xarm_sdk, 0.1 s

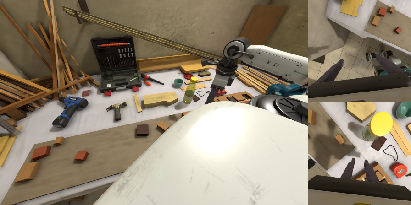R 178 -537 80, -1 -1 -100, 19 -98 1, 37. L 330 330 226, 1 0 -100, 0 -100 0, 128. Base. Camera 125 -59 461, 48 -51 -71, -73 -68 0
right.set_servo_cartesian([177.6, -536.9, 80.4, 179.6, 0.6, 10.7])
right.set_gripper_position(245)
left.set_servo_cartesian([330.3, 329.9, 226.0, 179.9, -0.3, -0.1])
left.set_gripper_position(850)
base.move(0.0, 0.0, 0.0)

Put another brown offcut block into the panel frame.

right.set_servo_cartesian([195.0, -501.5, 80.4, 179.8, 0.2, 25.2])
left.set_servo_cartesian([330.1, 330.0, 225.5, 179.9, -0.3, -0.1])
base.move(0.0, 0.1, 0.0)
